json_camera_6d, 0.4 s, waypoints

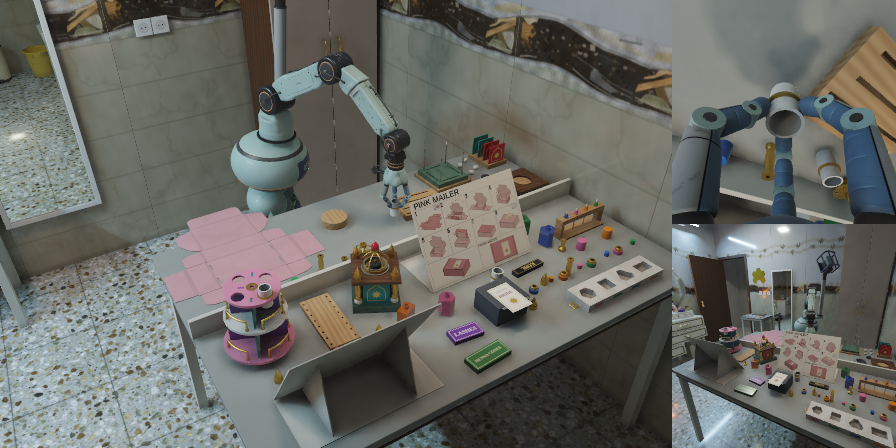R 220 -81 2218, 4 82 56, 88 -30 38, 30, tips 0 -22 147, 20 12 147, -20 12 147. Base. Camera 1271, -4 -83 -56
{"arm": {"position": [0.220, -0.081, 2.218], "rotation": [-0.481, -0.480, 0.734, 0.876, -0.299, 0.378], "gripper": 0.030, "thumb": [0.000, -0.022, 0.147], "index": [0.020, 0.012, 0.147], "middle": [-0.020, 0.012, 0.147]}, "base": [0.000, 0.000, 0.000]}

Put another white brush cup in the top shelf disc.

{"arm": {"position": [0.197, -0.172, 2.160], "rotation": [-0.474, -0.485, 0.735, 0.880, -0.295, 0.373], "gripper": 0.016, "thumb": [0.000, -0.013, 0.144], "index": [0.009, 0.005, 0.142], "middle": [-0.010, 0.006, 0.143]}, "base": [-0.001, 0.000, 0.000]}
